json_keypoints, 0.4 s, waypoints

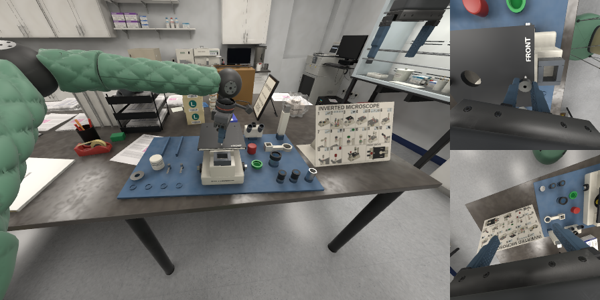R 678 -527 1377, 0 0 -100, 0 100 0, 110. L 666 -5 1090, 4 11 -99, -97 26 -1, 24. Base. Head -1 36. Camera 149 -6 1416, 80 -2 -60, -3 -100 0
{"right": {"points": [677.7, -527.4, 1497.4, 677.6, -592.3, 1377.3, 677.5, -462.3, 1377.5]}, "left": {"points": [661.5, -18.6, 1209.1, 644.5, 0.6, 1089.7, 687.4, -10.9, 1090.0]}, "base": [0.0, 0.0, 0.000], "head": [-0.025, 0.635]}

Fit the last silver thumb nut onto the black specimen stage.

{"right": {"points": [677.7, -528.3, 1496.9, 677.7, -593.2, 1376.8, 677.6, -463.2, 1376.9]}, "left": {"points": [662.1, -20.3, 1204.2, 655.8, -3.1, 1085.2, 675.1, -8.3, 1085.1]}, "base": [0.1, 0.1, 0.000]}
